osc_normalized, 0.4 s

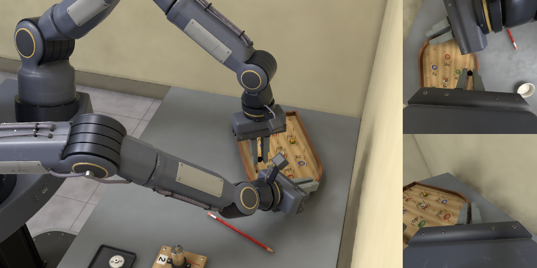R 734 133 41, 56 73 -38, 80 -59 5, 7. L 612 144 81, 8 -9 -99, -85 -53 -2, 13. Camera 787 -671 893, -27 70 -66, 95 32 -4

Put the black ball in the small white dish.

[0.000, 0.000, 0.000, 0.000, 0.000, 0.000, 1.00, -0.581, -0.130, -0.003, -0.089, -0.074, 0.227, 0.82]
